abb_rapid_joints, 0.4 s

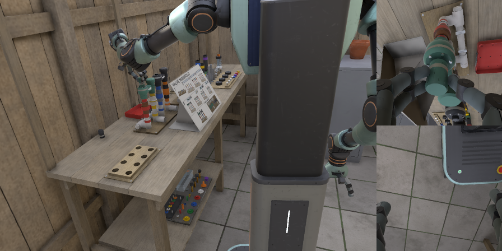R joints -40 0 92 0 -52 -90, 119 -235 685, 0 0 -100, 0 100 0, 126, tips 0 -75 146, 12 74 147, -12 74 147. L joints 31 55 57 64 -91 -147, 525 614 1076, 27 -22 -94, 53 84 -5, 23, tips 0 19 145, 12 -20 146, -12 -21 146. Torso joints 853. Base. Camera -798 179 1451, 89 14 -43, 12 -99 -8
T_ROB_R: MoveAbsJ [-39.8,-0.2,91.8,-0.1,-52.0,-90.2], vmax, fine, tool0;
T_ROB_R: g_MoveTo 126.1;
T_ROB_R: Set_thumb [0.0,-74.9,145.6];
T_ROB_R: Set_index [11.5,73.6,146.7];
T_ROB_R: Set_middle [-11.5,73.6,146.7];
T_ROB_L: MoveAbsJ [31.5,55.4,56.8,64.3,-91.2,-147.2], vmax, fine, tool0;
T_ROB_L: g_MoveTo 23.0;
T_ROB_L: Set_thumb [0.0,19.4,145.2];
T_ROB_L: Set_index [11.5,-20.2,146.1];
T_ROB_L: Set_middle [-11.5,-21.3,146.4];
Set_torso [853.1];
Set_base [0.0,0.0,0.0];

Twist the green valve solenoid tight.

T_ROB_L: MoveAbsJ [32.2,51.3,64.9,46.8,-96.6,-103.7], vmax, fine, tool0;
T_ROB_L: g_MoveTo 28.3;
T_ROB_L: Set_thumb [0.0,22.4,145.2];
T_ROB_L: Set_index [11.5,-22.0,145.2];
T_ROB_L: Set_middle [-11.5,-23.7,146.5];
Set_base [0.0,0.1,0.0];
